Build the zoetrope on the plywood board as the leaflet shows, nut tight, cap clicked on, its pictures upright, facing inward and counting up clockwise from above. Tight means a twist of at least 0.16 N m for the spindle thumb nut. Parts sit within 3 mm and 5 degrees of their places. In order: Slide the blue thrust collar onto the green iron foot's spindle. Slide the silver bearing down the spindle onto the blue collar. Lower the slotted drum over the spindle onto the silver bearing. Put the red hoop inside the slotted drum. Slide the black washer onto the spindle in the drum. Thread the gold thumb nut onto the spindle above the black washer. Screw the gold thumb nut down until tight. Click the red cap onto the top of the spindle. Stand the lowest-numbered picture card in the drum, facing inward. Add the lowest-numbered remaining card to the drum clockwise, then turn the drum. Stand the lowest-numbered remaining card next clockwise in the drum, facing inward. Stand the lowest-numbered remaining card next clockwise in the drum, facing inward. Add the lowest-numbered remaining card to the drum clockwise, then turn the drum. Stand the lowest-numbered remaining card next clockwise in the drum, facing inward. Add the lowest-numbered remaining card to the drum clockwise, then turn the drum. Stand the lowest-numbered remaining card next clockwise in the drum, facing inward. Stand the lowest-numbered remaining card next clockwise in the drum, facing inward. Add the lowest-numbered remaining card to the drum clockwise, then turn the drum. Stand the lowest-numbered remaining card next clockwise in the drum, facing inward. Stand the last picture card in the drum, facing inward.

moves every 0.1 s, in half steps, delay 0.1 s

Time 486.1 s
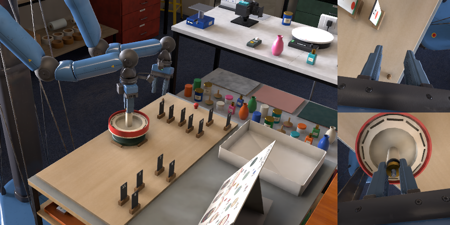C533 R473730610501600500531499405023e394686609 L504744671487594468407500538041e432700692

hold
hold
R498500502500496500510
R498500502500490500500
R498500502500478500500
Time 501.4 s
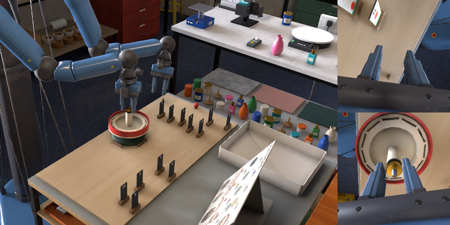C533 R473731610501600500598499481033e393686609 L504744671487594468407500538041e432700692

R500500500498400500500
R500500500498398500500
R498498500498398502500
R498498500498400502500
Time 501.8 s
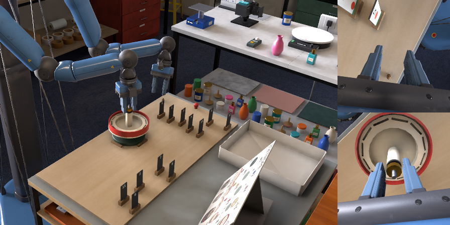C533 R473731611502600500583499556033e393686609 L504744671487594468407500538041e432700692

R500500500500400500500
R500500500500400500500
R500500500498402500500
R500500500498420500500
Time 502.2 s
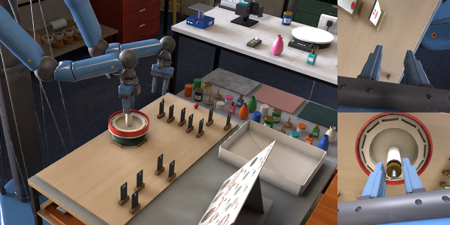C533 R473731610501600500520500598033e393686609 L504744671487594468407500538041e432700692

R500500500500442500467
R500498500500466500500
R500498500500484500500
hold
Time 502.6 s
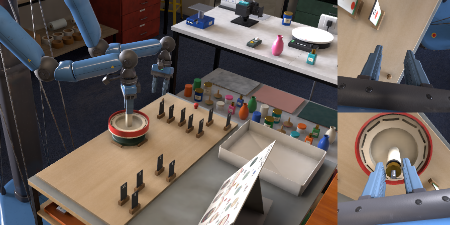C533 R473731610501600500474500597033e394686609 L504744671487594468407500538041e432700692

hold
hold
hold
hold
R498500502500510500500
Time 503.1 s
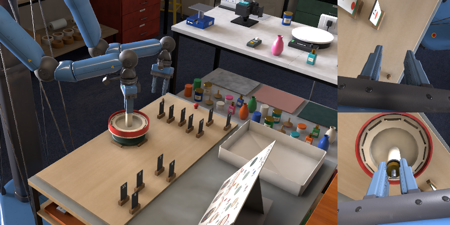C533 R473731610501600500472500596023e394686609 L504744671487594468407500538041e432700692

R498500502500528500500
R498500502500558500500
R498500500500584500500
R498500500502594500500
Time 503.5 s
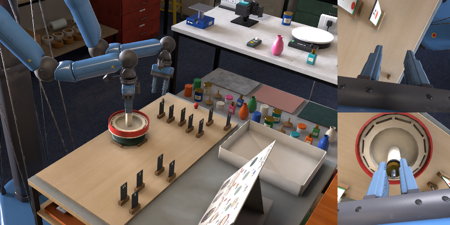C533 R473731610501600500504500600023e393686609 L504744671487594468407500538041e432700692

R498500500502598500500
R498500500502598500500
R498500500502598500500
R498500500502598498500
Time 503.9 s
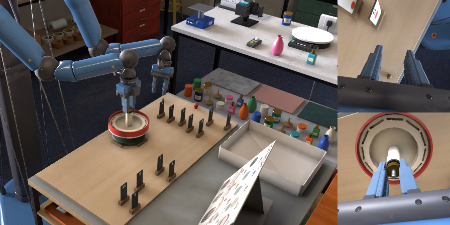C533 R473731610501600499571500570023e394686609 L504744671487594468407500538041e432700692

R498500500502600498500
R498500500502600498500
R498500500502598498500
R498500500502598498500
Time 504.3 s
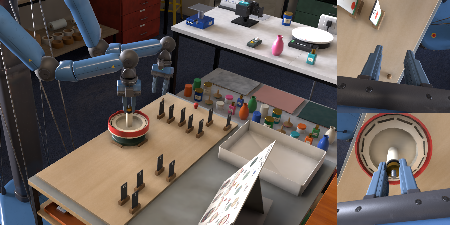C533 R473731611501600500600499501023e394686609 L504744671487594468407500538041e432700692

R498500500502598498500
R498500500502598500500
R496500499500598500500
R496500499500600500500
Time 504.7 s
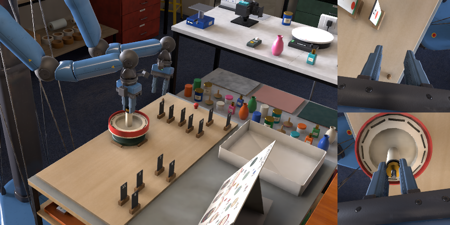C533 R473731610501600500574499433023e394686609 L504744671487594468407500538041e432700692

R496500499502594500500
R500498500500474500500
hold
hold
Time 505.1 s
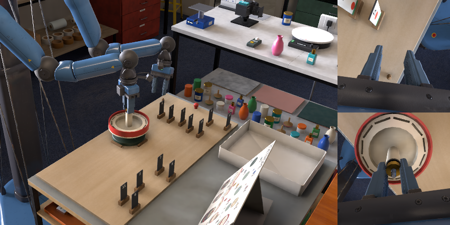C533 R473731610501600500559499419025e394686609 L504744671487594468407500538041e432700692

hold
hold
R500498502500506500500
R500498502500510500500
hold
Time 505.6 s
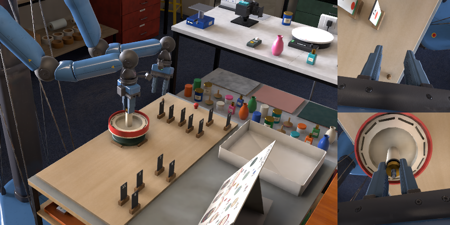C533 R473731610501600500562499422024e394686609 L504744671487594468407500538041e432700692

R500498500500506498500
hold
hold
R500498500500504500517
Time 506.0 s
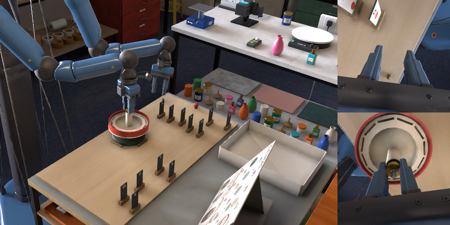C533 R473731610501600500560499420024e394686609 L504744671487594468407500538041e432700692

hold
hold
hold
hold
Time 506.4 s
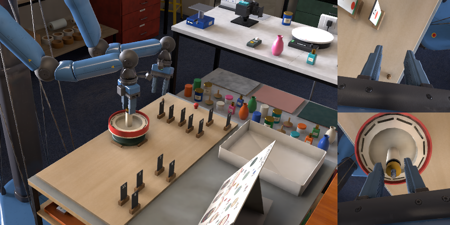C533 R473731610501600500559499419041e394686609 L504744671487594468407500538041e432700692

hold
R498492500
R498474502
R492466488498484498478
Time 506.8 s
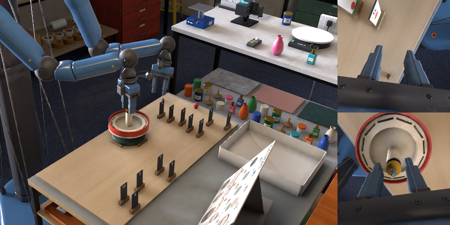C533 R473729610501600500559499419041e394686609 L504744671487594468407500538041e432700692

R477470466497452493500
R466480450495430491500
R461488441495424495500
R460494436492424501500
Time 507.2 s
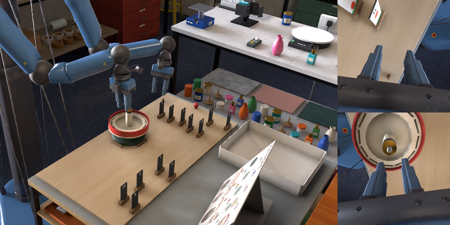C533 R468724602507600499585494448022e389689606 L504744671487594468407500538041e432700692

R462498437490424500500
R464500437492424501500
R464502437491424503500
R464502437489424502500
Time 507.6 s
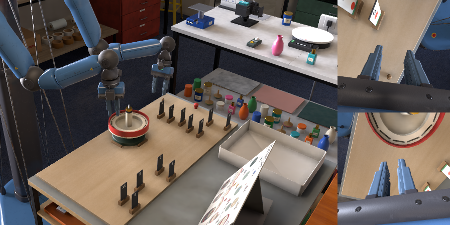C533 R459723588508600497600492504019e382694601 L504744671487594468407500538041e432700692

R466504435490422500500
R469506434492422501500
R469506434491424503500
R471508434491424503500
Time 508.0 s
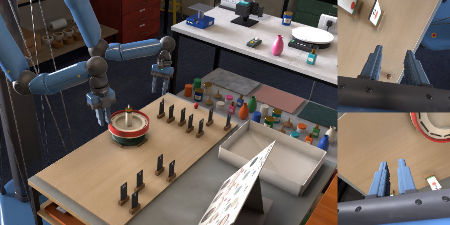C533 R452724573510599495580495560019e376696597 L504744671487594468407500538041e432700692

R473508433493422503500
R477508433493422503500
R479510434493424503500
R479512432495424503500
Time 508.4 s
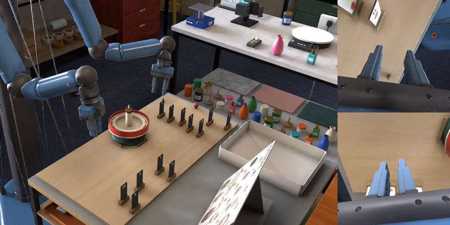C533 R446726558511599497533500594019e372697592 L504744671487594468407500538041e432700692

R481514432498422502500
R487514433498422502500
R491516432498424502500
R495518432500422502500
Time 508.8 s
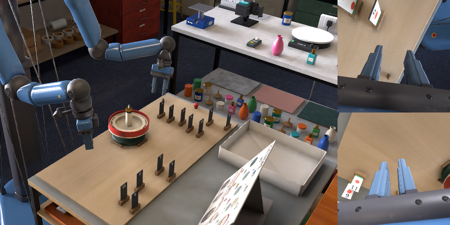C533 R443730543510599501474501597019e372695585 L504744671487594468407500538041e432700692

R499520433500422500500
R504518440500432500500
R506514454500446500500
R505508470500464500500
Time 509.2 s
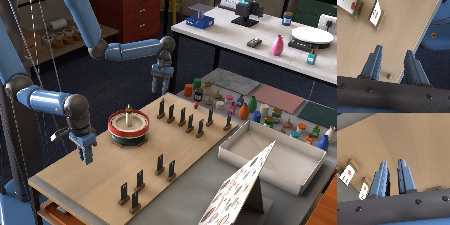C533 R443734529507599507428500569019e377690576 L504744671487594468407500538041e432700692

hold
hold
R500500502
R500500500500500500500
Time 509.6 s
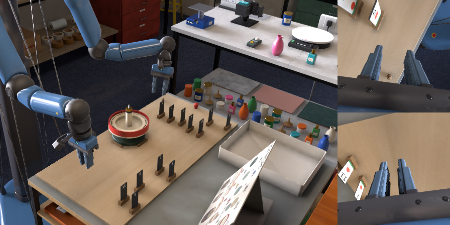C533 R443735527506599508421500561019e379688573 L504744671487594468407500538041e432700692

R500500500
hold
hold
hold
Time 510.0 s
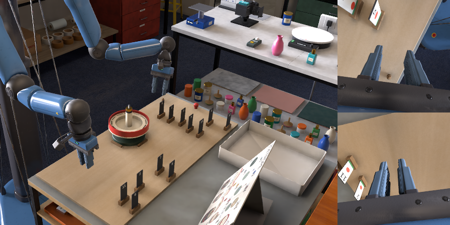C533 R443735527506599508421500561019e379688573 L504744671487594468407500538041e432700692

B503503500
B509507500
B515512500
B519517500
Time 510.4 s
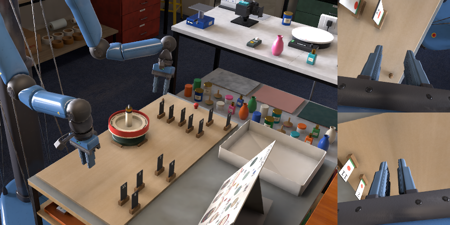C533 R446734527507599508421501561019e381688573 L506744671488594468407501538041e434700693

B524521500
B528524500
B530526500
B530527500
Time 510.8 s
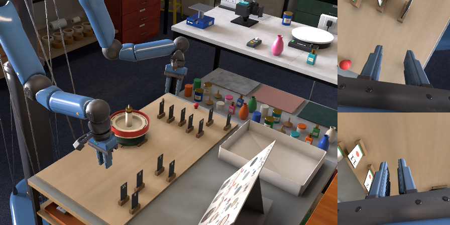C533 R462735528506599508421500561019e395688574 L522744672487594468407500538041e448700693

B530526500
B529525500
B527523500
B524520500
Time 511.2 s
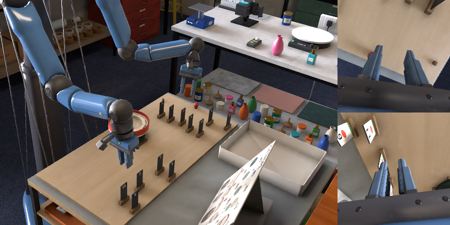C533 R479735529506599508421500561019e413688575 L539744673487594468407500538041e465700695

B519516500
B514512500
B508507500
hold
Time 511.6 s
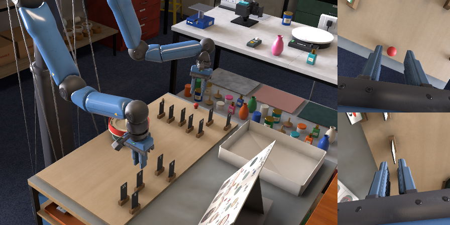C533 R490735530506600508421500561019e424688576 L550745674487594468407500538041e477700695

hold
hold
hold
hold
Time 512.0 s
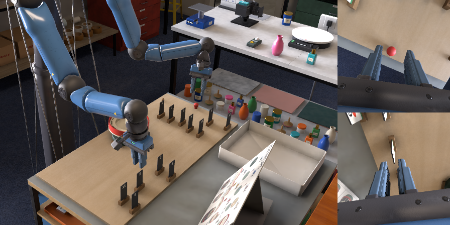C533 R489735530506599508421500561019e425688576 L549744674488594468407501538041e478700695

hold
hold
hold
hold
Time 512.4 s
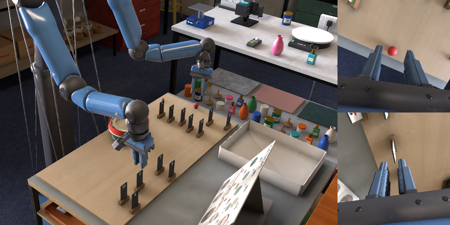C533 R490735530506599508421500561019e425688576 L550744674487594468407500538041e478700695

L498518500
L498534500
L498526500
hold
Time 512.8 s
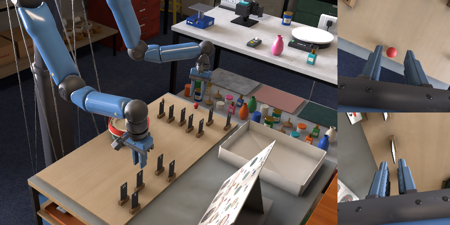C533 R489735530506599508421500561019e425688576 L549749674487594468407500538041e477700695

hold
L500498500
L500502500
L500518500
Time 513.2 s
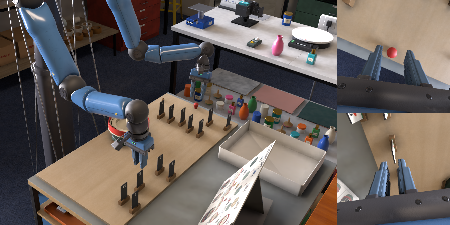C533 R489735530506599508421500561019e425688576 L549749674487594468407500538041e477700695

L502536500502500500500
L502548500
L502546500
L500534502
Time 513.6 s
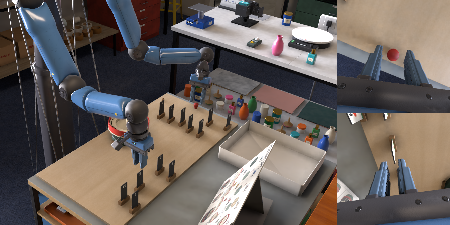C533 R489735530506599508421500561019e425688576 L550758674487594469407500538041e477700695

L498520502
L498510500
hold
hold
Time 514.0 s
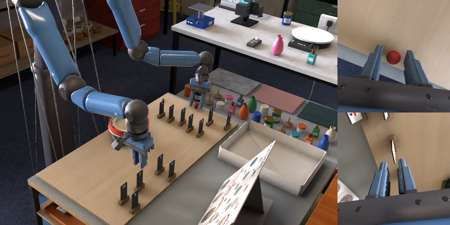C533 R489735530506599508421500561019e425688576 L550762674487594469407500538041e478700695

L500498500500500500460
hold
hold
hold
hold
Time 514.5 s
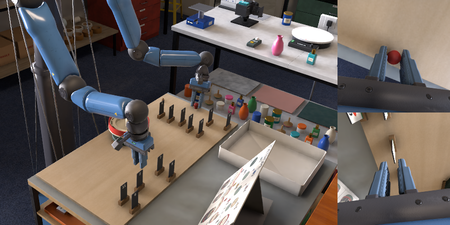C533 R489735530506599508421500561019e425688576 L550762674487594469407500538023e478700695

hold
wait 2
L500492502
L496480497
L475462480
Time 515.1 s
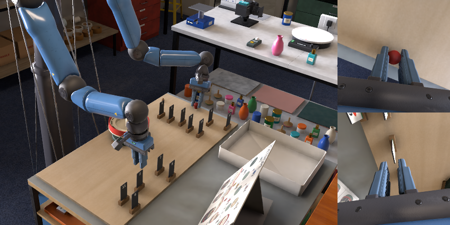C533 R489735530506599508421500561019e425688576 L550761674487594469407500538022e477700695

L452444461
L439438453
L433442450
L432448446
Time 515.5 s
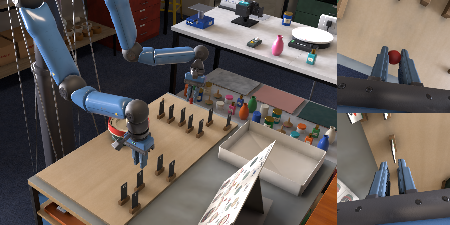C533 R489735530506599508421500561019e425688576 L541750667488594469407500537022e469703694

L432454444
L430458446
L429462443
L427466441
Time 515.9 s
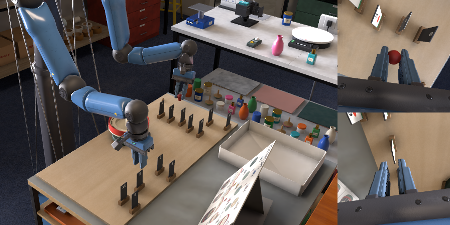C533 R489735530506599508421500561019e425688576 L526740655488594469407500537022e458704694

L425468443
L425470441
L425472441
L425474441
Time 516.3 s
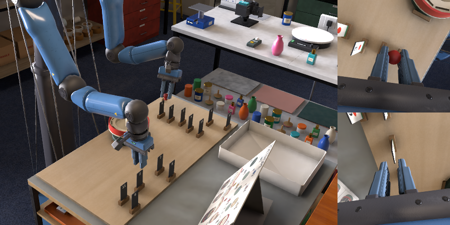C533 R489735530506599508421500561019e425688576 L509733642488594469407500538022e451705695

L425476441
L425476439
L425474439
L425474441
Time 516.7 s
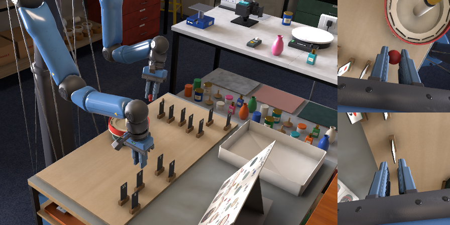C533 R489735530506599508421500561019e425688576 L493727629488594469407500537022e448705697

L429472443
L441474451
L457480464
L475488482
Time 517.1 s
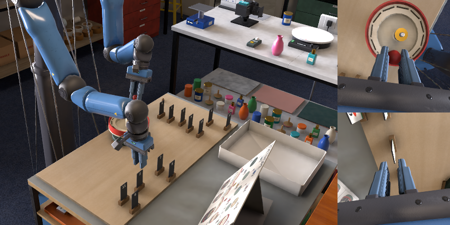C533 R489735530506599508421500561019e425688576 L478721617488594469407500537022e449705695

hold
hold
hold
L500500498
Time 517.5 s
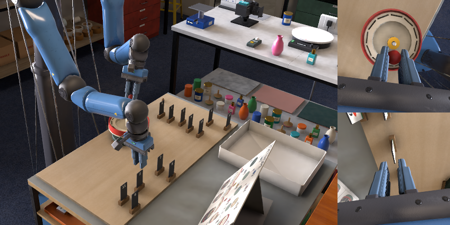C533 R489735530506599508421500561019e425688576 L475720615487594469407500538022e450705694

hold
L499500496
L497500491
L496500489
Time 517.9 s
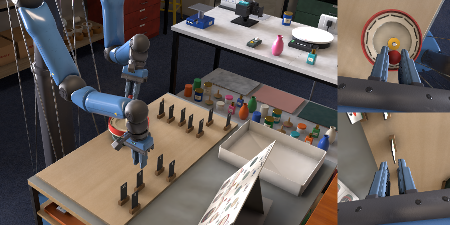C533 R489735530506599508421500561019e425688576 L475720614487594469407500538022e450705694

L496500489
L495500491
L495500491
L498500489
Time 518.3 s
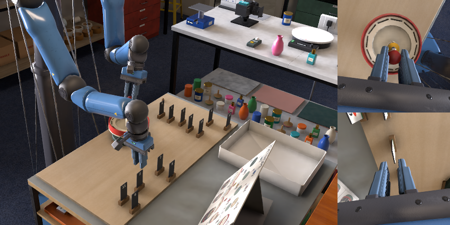C533 R489735530506599508421500561019e425688576 L474720612487594469407500538022e451705692

L498500489
L497500491
L499502496
L500504500
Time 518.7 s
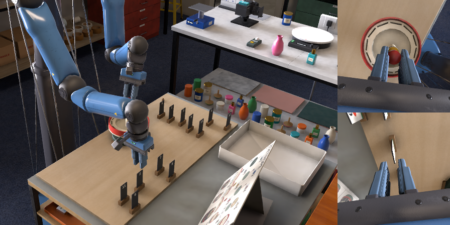C533 R489735530506599508421500561019e425688576 L473720610487594469407500538022e451705691

L500508502
L500510500
L500512500
L500516500
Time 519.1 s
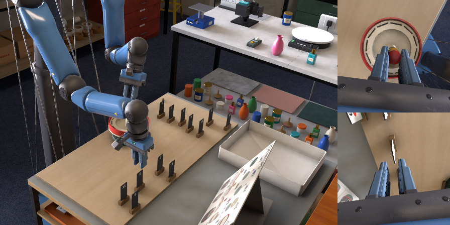C533 R489735530506599508421500561019e425687576 L473721609487594468407500538022e451705691

L500500498500500500500
L501490496500500500500
hold
hold
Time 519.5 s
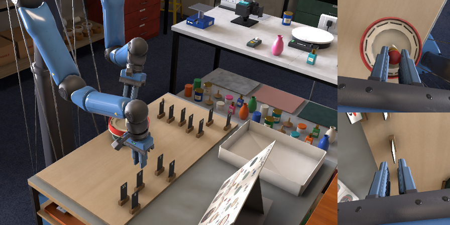C533 R489735530506599508421500561019e425688576 L473722610487594469407500538022e451705691

hold
hold
hold
L502498500
hold
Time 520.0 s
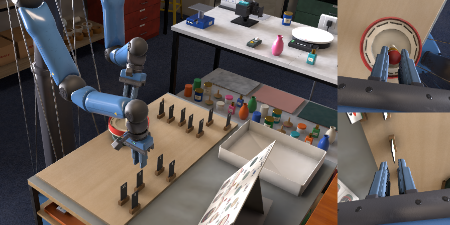C533 R489735530506599508421500561019e425688576 L473722610487594469407500538022e451705691

L500500500
L500502500
L500504500
L500504500
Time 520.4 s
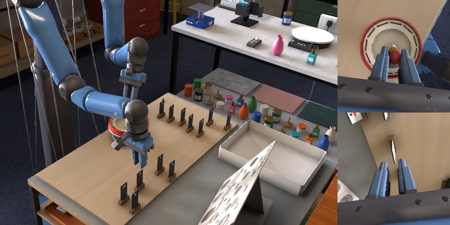C533 R489735530506599508421500561019e425688576 L473722610487594469407500538022e451705692

L500506500
L500508500
L500510500
L500512500
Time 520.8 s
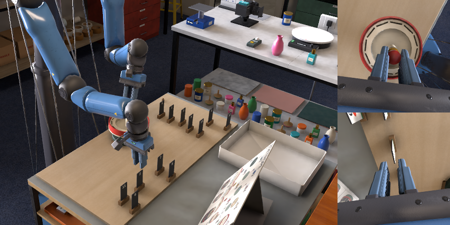C533 R489735530506599508421500561019e425688576 L473723610487594469407500538022e451705692

L500516500
L502520500
L502500498500500500500
L502500498502500500500
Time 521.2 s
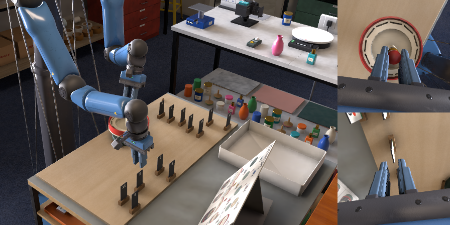C533 R489735530506599508421500561019e425687576 L473724610487594467407500538022e450705693

hold
hold
hold
hold
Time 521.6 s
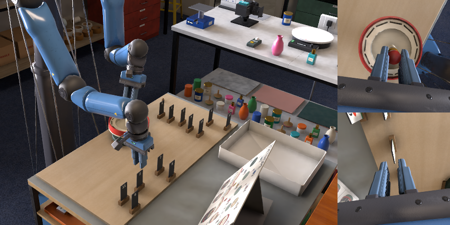C533 R489735530506599508421500561019e425688576 L473724610487594468407500538022e451705693

L502498498502500498500
L502496498
hold
hold
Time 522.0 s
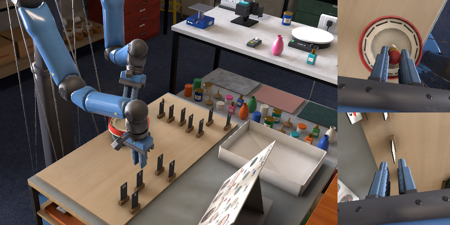C533 R489735530506599508421500561019e425688576 L473724610487594470407499538022e451705692

hold
L502500498498500500519
hold
hold
hold
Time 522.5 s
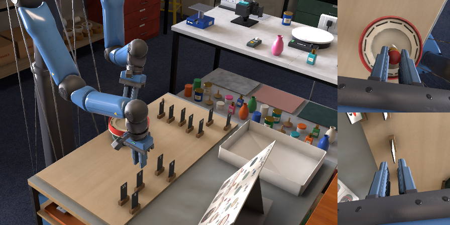C533 R489735530506599508421500561019e425687576 L473724610487594469407500538022e451705692

hold
hold
L498496502
L501480508
